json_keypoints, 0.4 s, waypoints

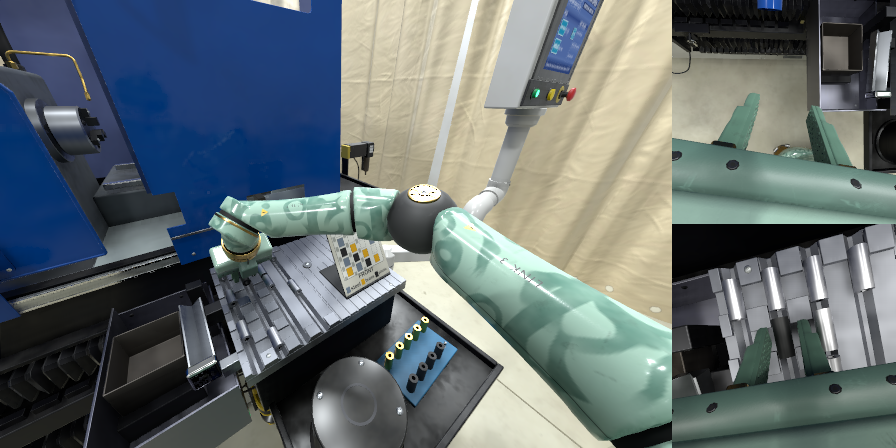R 701 6 179, 46 10 -88, 21 -98 0, 29. L 410 338 378, 50 0 -87, 0 -100 0, 50. Base. Head -23 29. Camera 233 -35 542, 81 -34 -48, -39 -92 0
{"right": {"points": [645.8, -6.4, 285.0, 695.5, 29.8, 179.1, 705.9, -17.6, 178.9]}, "left": {"points": [350.4, 337.4, 482.1, 410.4, 302.9, 378.0, 410.3, 372.9, 378.4]}, "base": [0.0, 0.0, 0.000], "head": [-0.399, 0.499]}

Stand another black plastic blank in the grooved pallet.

{"right": {"points": [644.5, -5.8, 291.6, 694.2, 30.4, 185.8, 704.6, -17.0, 185.6]}, "left": {"points": [350.3, 337.4, 482.2, 410.3, 303.0, 378.1, 410.3, 373.0, 378.4]}}
